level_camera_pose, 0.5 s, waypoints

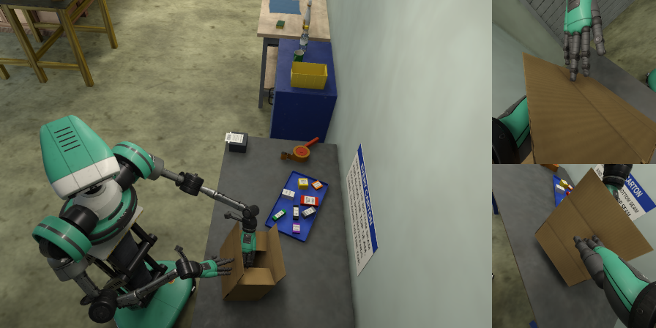R -122 1466 609, -3 100 -3, 86 4 50, 36, tips 55 104 75, 26 144 97, 8 166 82, -17 142 102, -40 123 85. L 33 1467 711, 1 100 0, 15 0 99, 96, tips 9 13 122, 21 -105 125, 4 -101 126, -13 -107 122, -28 -105 102. Base. Camera 2457, 2 76 65, 100 -3 0
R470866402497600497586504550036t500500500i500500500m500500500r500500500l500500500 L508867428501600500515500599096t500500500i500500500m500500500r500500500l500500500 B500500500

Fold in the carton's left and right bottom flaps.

R470872402490599494586511549022m489479528r500503496 L508868428501600500515500599096t506498501m501496500
